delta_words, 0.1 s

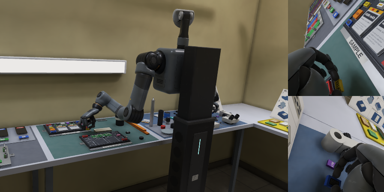R 644 552 2069, 0 100 0, 100 0 10, 5, tips 16 30 108, 25 58 109, 6 45 64, -14 43 56. L -310 548 1440, 9 98 -19, 80 5 60, 8, tips 17 -29 108, 25 -61 109, 6 -45 63, -13 -42 57. Base. Camera 588, 2 21 98, 100 -8 0

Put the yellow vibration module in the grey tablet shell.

R right 0 close 5t501507497i500493496m500500500r500500500 L right 1 up 2 near 5 cw 10 close 8t501494497i499508496m500500500r500501501 B500500500
